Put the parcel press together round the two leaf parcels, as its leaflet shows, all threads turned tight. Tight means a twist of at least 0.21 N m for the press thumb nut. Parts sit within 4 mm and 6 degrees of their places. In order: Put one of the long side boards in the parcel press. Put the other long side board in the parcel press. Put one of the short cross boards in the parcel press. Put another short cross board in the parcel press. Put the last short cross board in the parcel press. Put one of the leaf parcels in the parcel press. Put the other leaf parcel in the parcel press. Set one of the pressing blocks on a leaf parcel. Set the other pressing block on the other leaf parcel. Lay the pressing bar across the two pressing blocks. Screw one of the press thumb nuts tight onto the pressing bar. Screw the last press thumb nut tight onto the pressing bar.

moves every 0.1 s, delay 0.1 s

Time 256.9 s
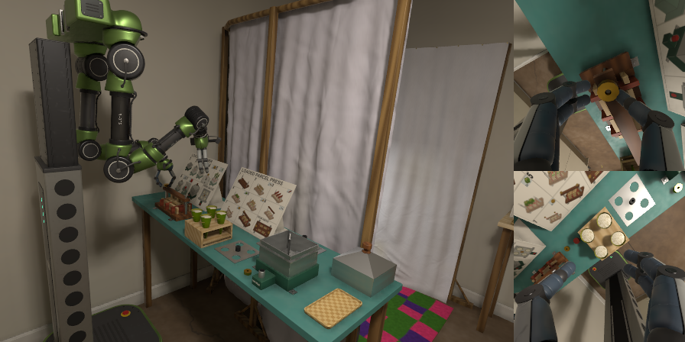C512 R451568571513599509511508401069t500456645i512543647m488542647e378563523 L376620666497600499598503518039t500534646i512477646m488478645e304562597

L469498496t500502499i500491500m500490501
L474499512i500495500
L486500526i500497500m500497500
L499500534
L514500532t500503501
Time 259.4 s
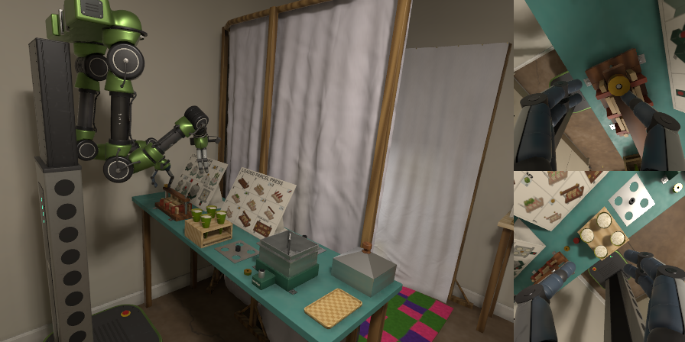C512 R450568571513599509511508401069t500456645i512543647m488542647e378563523 L373620664497600500598503518056t500541646i512467646m488467646e302561595

L476501514t500495500
L488501527t500495499
L500500535t500496499
L514500532t500501500
L524501523t500506501
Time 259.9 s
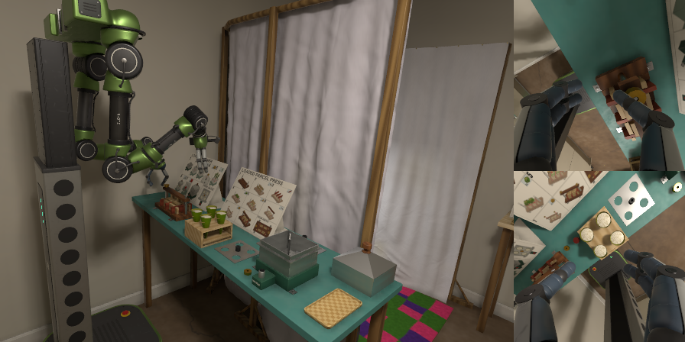C512 R450568571513599509511508401069t500456645i512543647m488542647e378563523 L368620672497600499598503518042t500527644i512467646m488467646e306562597

L528501505t500509502
L526500487t500510502
L514500473t500509501
L501499465t500505501
L486499469
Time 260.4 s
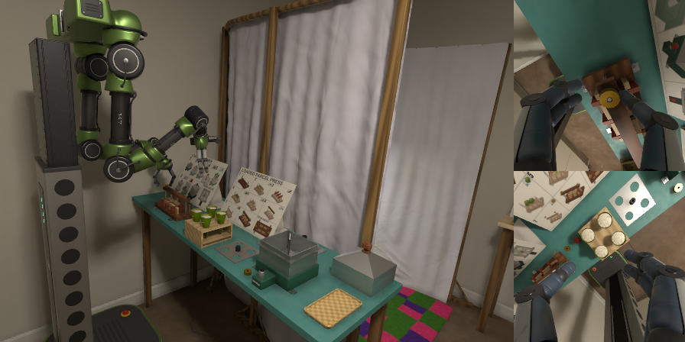C512 R451568571513599509511508401069t500456645i512543647m488542647e378563523 L376621669496600499598504518055t500539646i512467646m488467646e306562599

L476499480t500498500
L473500497t500496500
L476501513t500495499
L487501526t500494499
L499500536t500495499
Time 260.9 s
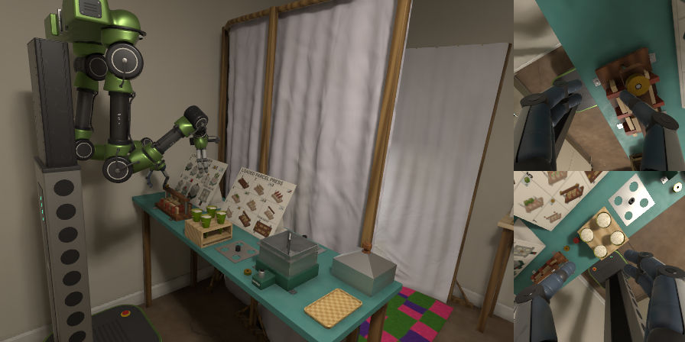C512 R450568570513599509511508401069t500456645i512543647m488542647e378563523 L367621666497600499598503517048t500533645i512467646m488467646e303561593

L514500533
L524501523t500505501
L528501505t500508502
L526500487t500510502
L514500472t500509501
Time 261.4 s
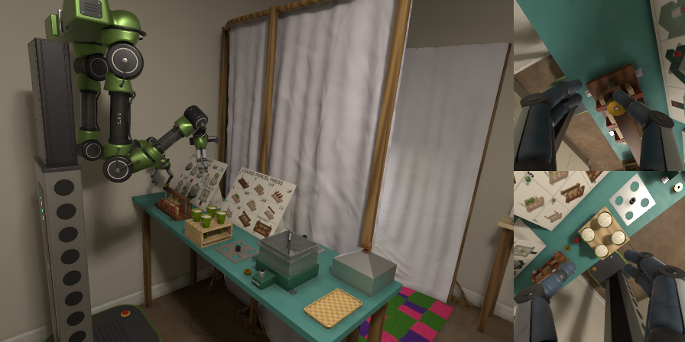C512 R450568572513599509511507401069t500456645i512543647m488542647e378563523 L374621674497600499598503519048t500533646i512467646m488467646e308562601

L499499464t500506500
L485499467t500502500
L476499477t500498500
L475500495t500495500
L479501513t500495500
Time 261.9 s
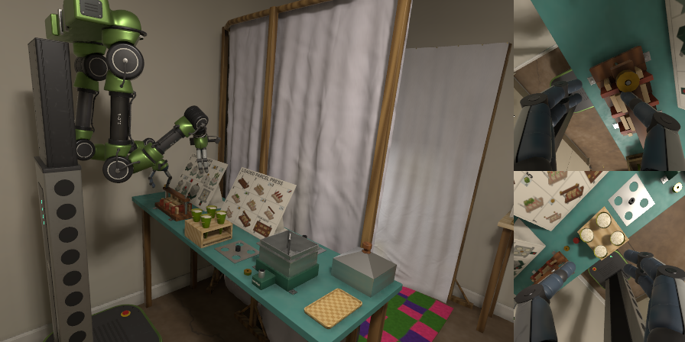C512 R450568571513599509511508401069t500456645i512543647m488542647e378563523 L370621663497600500598503518054t500539646i512467646m488467646e301561593

L490501528t500495500
L502500537
L515500535
L524500525t500507501
L526501506t500510501
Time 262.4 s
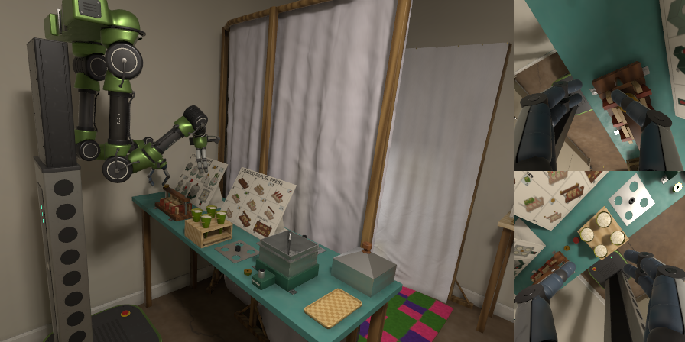C512 R450568571513599509511508401069t500456645i512543647m488542647e378563523 L370621674497600499598503518042t500527645i512467646m488467646e308562599

L523500489t500511501
L515500485t500508500
L507498488t500505500
Lt500501500
Lt500497500
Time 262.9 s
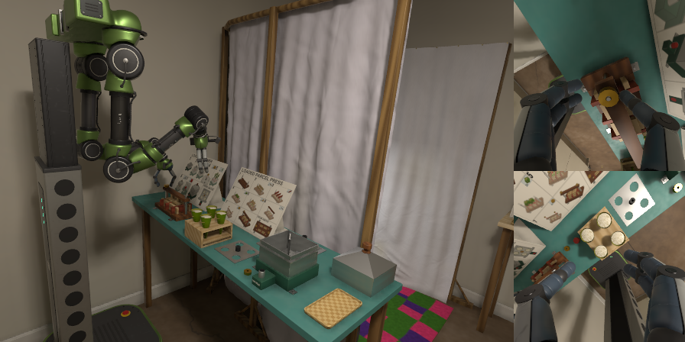C512 R450568571513599509511508401069t500456645i512543647m488542647e378563523 L376621671497600499598504518054t500538645i512467646m488467646e308562601

Lt500496500
hold
L500500500
Lt500498500
Lt500498500
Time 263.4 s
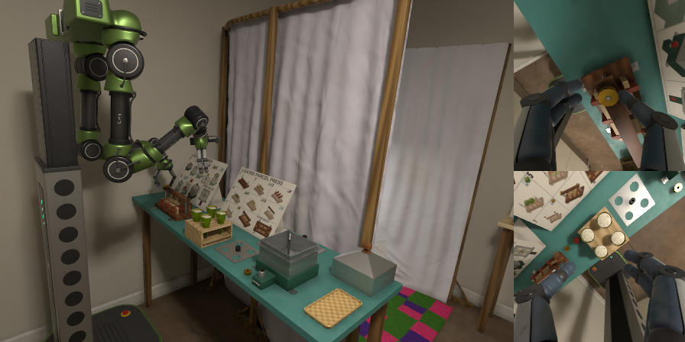C512 R450568571513599509511508401069t500456645i512543647m488542647e378563523 L377621671497600499598503518051t500535646i512467646m488467646e308562601

hold
L497500492t500498500
L493500480
L486500472
L478500473
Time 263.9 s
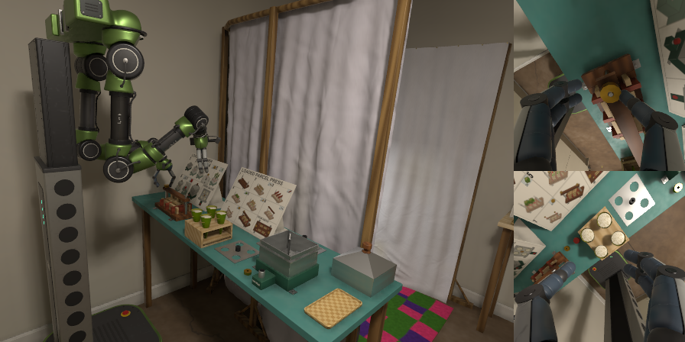C512 R451568571513599509511508401069t500456645i512543647m488542647e378563523 L375621667497600499598503519054t500538646i512467646m488467646e305562598

L473500485t500493499
L474499504t500492499
L483499521
L496500532t500501500
L508500534
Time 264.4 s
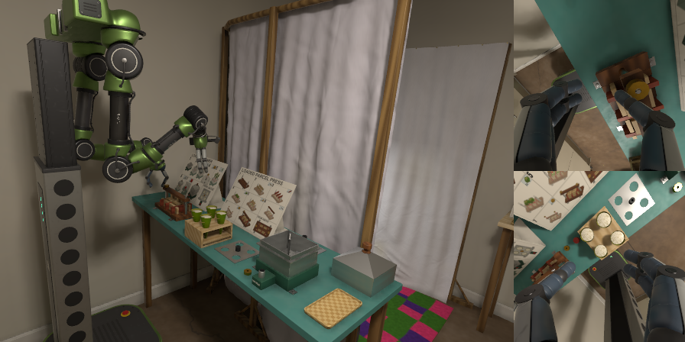C512 R450568571513599509511508401069t500456645i512543647m488542647e378563523 L367621668497600499598503518044t500528644i512467646m488467646e304561594

L520500529t500507501
L525500514t500510501
L525500495t500511501
L516500478t500508501
L504499467t500501500
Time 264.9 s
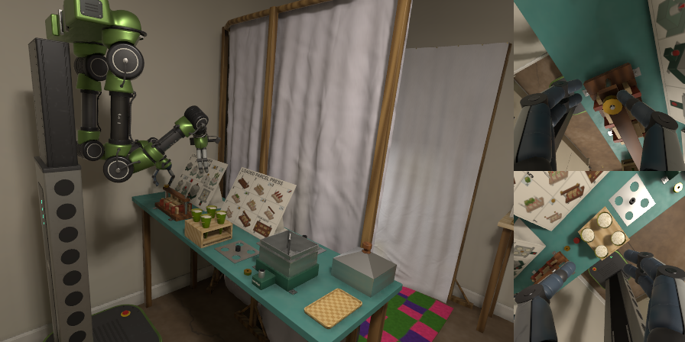C512 R451568572513599509511507401069t500456645i512543647m488542647e378563523 L375621673496600499598504518052t500537645i512467646m488467646e308562601

L491499465t500498500
L480500471t500495500
L474500486t500493500
L474500504t500492500
L483500520
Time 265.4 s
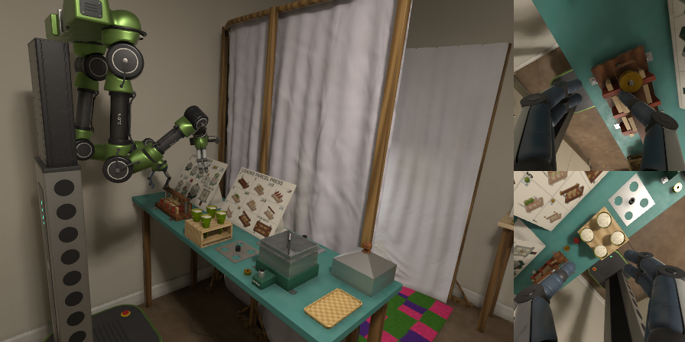C512 R450568571513599509511508401069t500456645i512543647m488542647e378563523 L369621664497600500598503518050t500534646i512467646m488467646e302561593

L496500532
L508500535
L520500531t500505500
L525500516t500509501
L525501497t500511501
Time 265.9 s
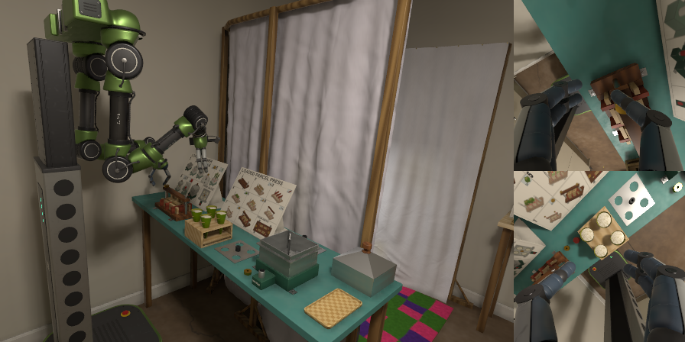C512 R450568571513599509511508401069t500456645i512543647m488542647e378563523 L371621675497600499598503518042t500526644i512467646m488467646e308562600

L519500486t500512501
L511499486t500508501
Lt500503500
L501499496t500498500
Lt500496500
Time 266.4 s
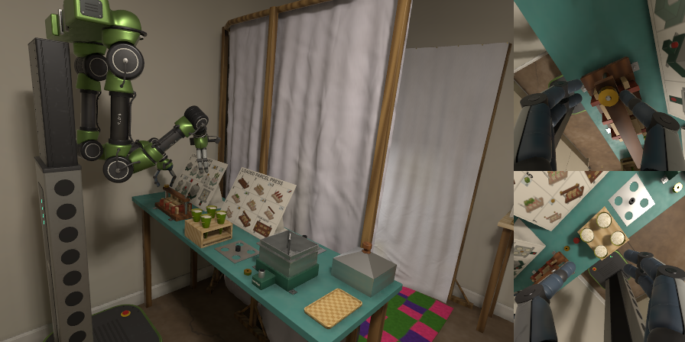C512 R450568571513599509511508401069t500456645i512543647m488542647e378563523 L376621671497600499598503518053t500538645i512467646m488467646e308562601

hold
hold
Lt500498500
L500499499t500501500i500508500m500508500
L502500499t500501500i500512500m500512500
